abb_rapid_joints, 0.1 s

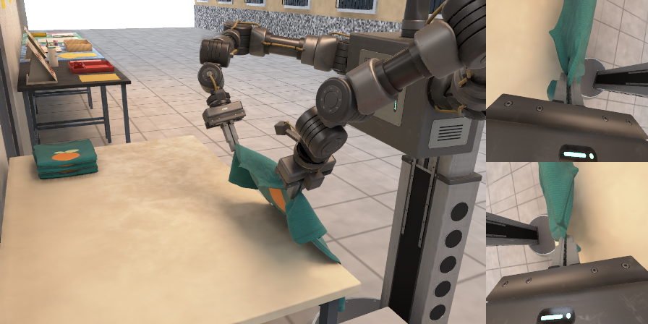R joints 99 38 -100 104 -56 28 -110, 493 -134 178, -18 53 -83, 98 11 -14, 2. L joints -54 139 35 120 -19 22 88, 455 188 178, -5 -56 -83, -98 -12 14, 4. Torso joints 709. Base. Camera 838 973 583, -30 -88 -36, -95 31 1
T_ROB_R: MoveAbsJ [99.5,38.2,-100.4,104.2,-56.3,27.9,-110.2], vmax, fine, tool0;
T_ROB_R: g_MoveTo 2.3;
T_ROB_L: MoveAbsJ [-53.8,139.5,35.0,120.2,-19.0,22.1,88.1], vmax, fine, tool0;
T_ROB_L: g_MoveTo 4.5;
Set_torso [709.1];
Set_base [0.0,0.0,0.0];

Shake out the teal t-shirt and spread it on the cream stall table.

T_ROB_R: MoveAbsJ [97.7,37.1,-101.2,100.0,-54.9,27.5,-114.0], vmax, fine, tool0;
T_ROB_R: g_MoveTo 0.0;
T_ROB_L: MoveAbsJ [-56.7,140.2,34.9,116.5,-17.6,21.9,85.5], vmax, fine, tool0;
T_ROB_L: g_MoveTo 0.0;
Set_base [0.1,0.0,0.0];
